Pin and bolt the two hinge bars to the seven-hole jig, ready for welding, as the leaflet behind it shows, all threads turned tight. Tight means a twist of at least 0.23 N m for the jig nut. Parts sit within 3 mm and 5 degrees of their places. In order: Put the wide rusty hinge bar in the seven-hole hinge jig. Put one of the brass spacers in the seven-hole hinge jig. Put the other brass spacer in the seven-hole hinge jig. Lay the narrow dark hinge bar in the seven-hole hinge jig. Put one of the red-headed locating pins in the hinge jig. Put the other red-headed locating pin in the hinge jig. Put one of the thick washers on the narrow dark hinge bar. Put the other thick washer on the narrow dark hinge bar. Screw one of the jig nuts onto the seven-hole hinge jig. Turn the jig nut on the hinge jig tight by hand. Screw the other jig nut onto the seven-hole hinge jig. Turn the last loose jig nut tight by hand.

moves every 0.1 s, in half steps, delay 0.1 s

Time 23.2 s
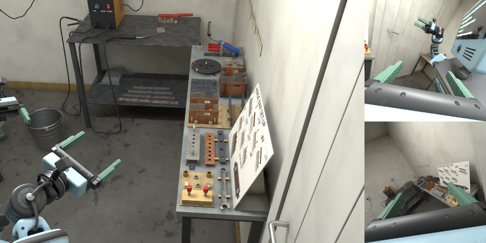C538 R452643405553507585580528448110e446681299 L364670460562507422425476439110e295735499

hold
B503500497
B511499488
B522497476
B534495464
B543493454
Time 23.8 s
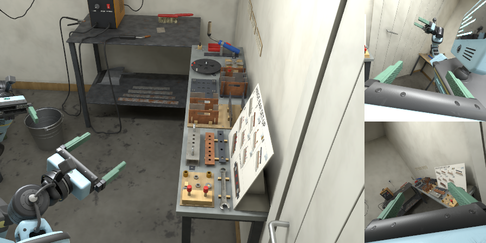C538 R459642402558507581577528442110e448681297 L375670463557507418421476444110e310735507

B551492446
B557490439
B561489434
B563489431
B564489430
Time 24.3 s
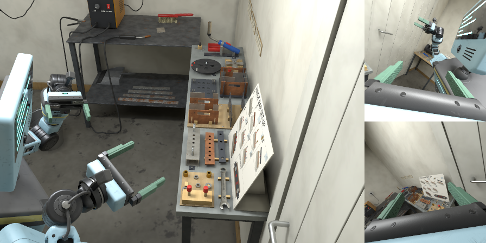C538 R488643390576507565561528426110e451681290 L421670469535507407410476464110e367735526

B563489431
B560489435
B554490441
B547492449
B539494458
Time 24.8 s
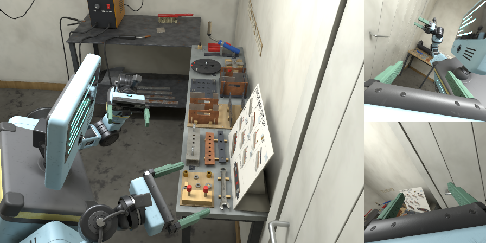C538 R513643370589508545542528414110e453681282 L466670463512507401404476486110e427735531

B529496468
B518498479
B508499491
hold
hold
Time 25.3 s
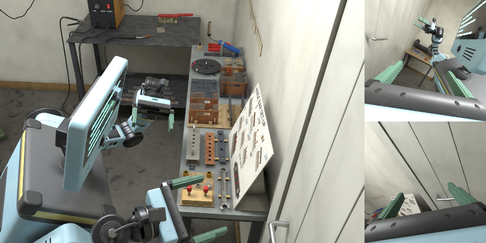C538 R519643364592507539536528411110e453681280 L478670459505507400403476493110e444735530

hold
hold
hold
hold
hold
L510506506502492504460
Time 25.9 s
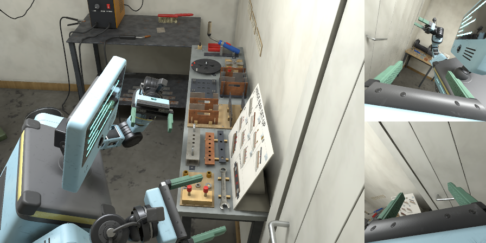C538 R518643364592507539536528411110e453681280 L478670459506507400403476493110e444735530

L521514516502482510460
L534524528503468518460
L548532537504456525460
L555538543507448528500
L558542549508444531500
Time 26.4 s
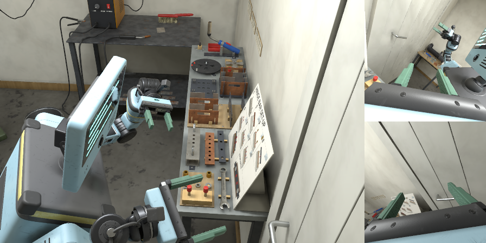C538 R518643364592507539536528411110e453681280 L488677467536515408417460461047e433734539

L559544551508444531500
L559542551506444529500e466476529
L556542552506444529500e479472521
L555544553508444531500e490468518
L553544555508442531500
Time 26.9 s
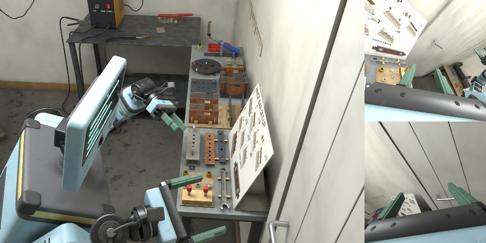C538 R518643364592507539536528411110e453681280 L504689482570536439462446425047e425727547

L552544556506442532500
L551544558506444532500
L549544556508444531500
L546544556506444529500
L545544555506444529500
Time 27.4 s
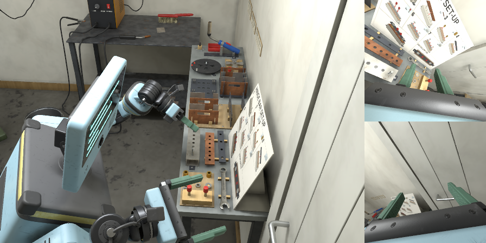C538 R518643364592507539536528411110e453681280 L518701497577561483522449417047e432718546

L542544555508444531500
L542542555506444532500
L540542554506444532500
L539542550508444531500e551450463
L537542549508444531500e543434466
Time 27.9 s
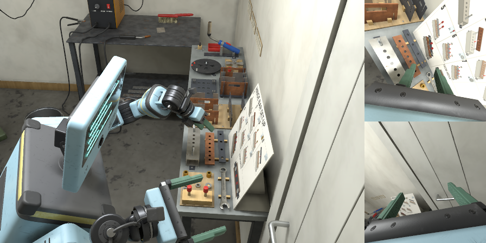C538 R518643364592507539536528411110e453681280 L529713512554581524574468441047e446709537

L536542550506444532500e543430458
L530546542505446531500e547440446
L523546534506448529500e551460433
L511544521504456525500e547482435
L503538508503468518500e535488448
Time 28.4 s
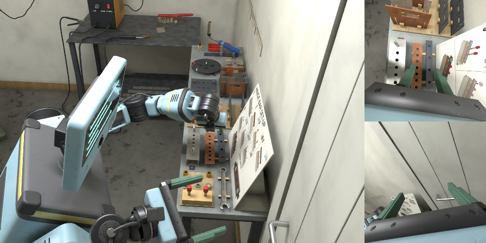C538 R519643364592507539536528411110e453681280 L536725523512588546599495484047e459696522

L499524502502482510500e517492472
hold
L498500499500500500500
hold
L500502500
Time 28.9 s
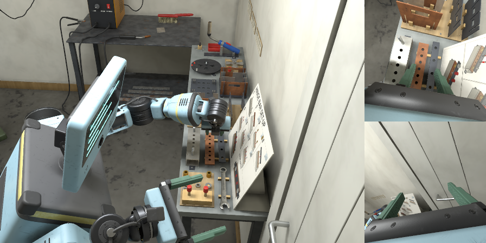C538 R518643364592507539536528411110e453681280 L536728523504588548600500492047e461695518

L499514502500500500500
L495530503
L492540503500498500500
L490546502
L489546504500498500500
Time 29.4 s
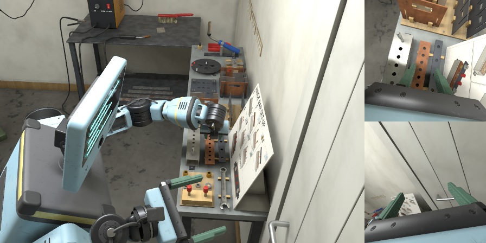C538 R518643364592507539536528411110e453681280 L534736524504587548600500493047e459700521

L489546504
L493542502500498500500
L496540502
L499530502
L499522502
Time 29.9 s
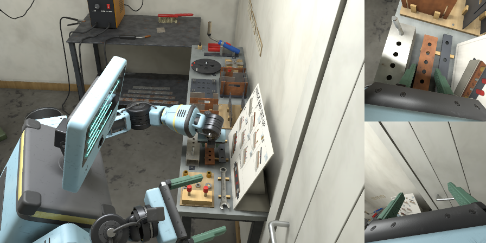C538 R518643364592507539536528411110e453681280 L533747525503587548600500494047e458706523

L500510500
hold
L500500500502500501460
L500500500502500501460
L500500500500500500460
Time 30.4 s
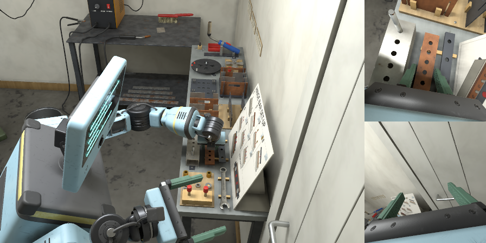C538 R518643364592507539536528411110e453681280 L532749525503587549600500494040e458706523

L500500500498500499490
L500500500500500500490
L500500500499500502490
hold
hold
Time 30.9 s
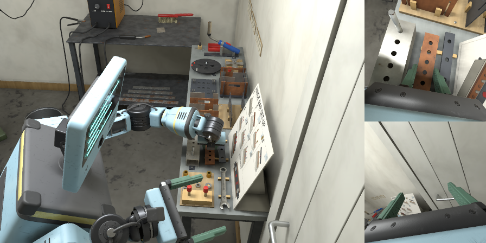C538 R518643364592507539536528411110e453681280 L532749525503587549600500494040e458706523

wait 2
L500482500
L500460500
L497434500
L489418498e492444506
L463418500501500498500e475430529
L438430501e452426548
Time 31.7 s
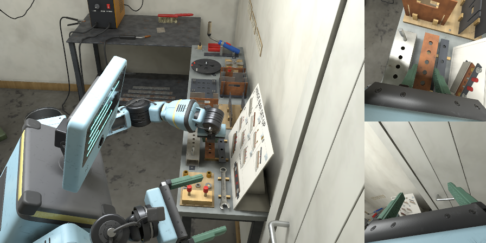C538 R519643364592507539536528411110e453681280 L531734524503587548600500494040e456695526

Re498500499 L425452504e445438550
L429470505e449452543
L452500503e461470530
L477518501e481482513
L493516499e495494503
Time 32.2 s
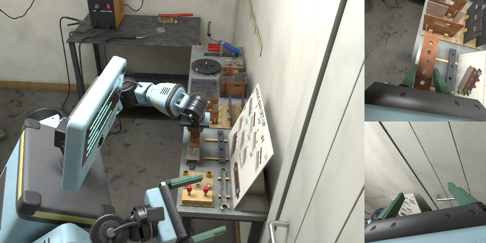C538 R518643364592507539536528411110e453681280 L515726526503587549600500494040e445683535

L498504499e501496498
hold
hold
hold
L500502500
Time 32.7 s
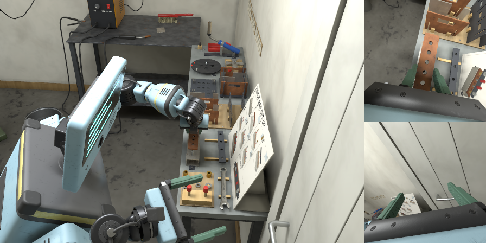C538 R518643364592507539536528411110e453681280 L514728526503587549600500494040e444683535

L500506500e500490497
L500510500e500490497
L500508500e501498498
L500508500e500500500
L500510500e501498498
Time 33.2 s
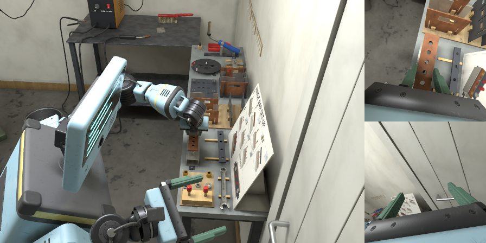C538 R518643364592507539536528411110e453681280 L515731526503587549600500494040e444682535

L500508500
L498508499
L498510499
L500510500
L500508500
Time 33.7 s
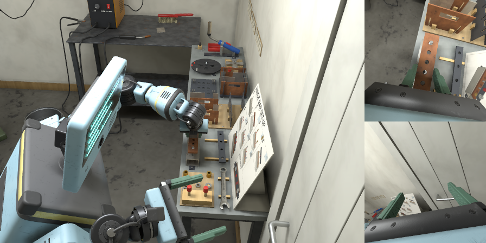C538 R518643364592507539536528411110e453681280 L515734526503587549600500494040e444683535

L500508500
L500510500
L498510499
L500508497
L501508498
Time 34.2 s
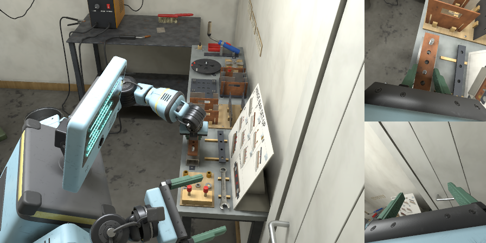C538 R518643364592507539536528411110e453681280 L515737526503587549600500494040e445685536

L500510500
L500510500
L500508500
L498508499
L498508499
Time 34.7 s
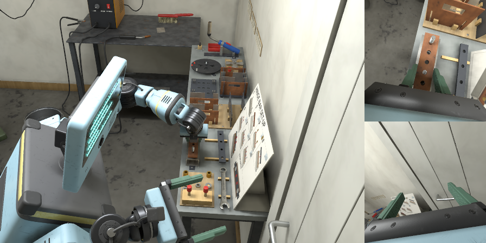C538 R518643364592507539536528411110e453681280 L515740526503587549600500494040e445686536

L500506500
L501502498
hold
hold
hold
L500502500500500500510
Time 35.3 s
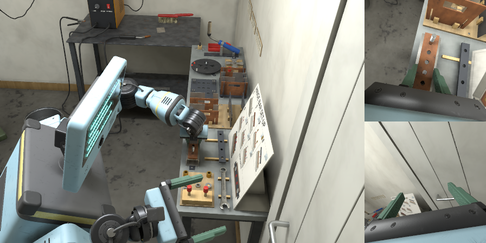C538 R518643364592507539536528411110e453681280 L515741526503587549600500494040e445687536

L500502500500500500509
hold
hold
L499490502
L499472502
L498452496500502500481
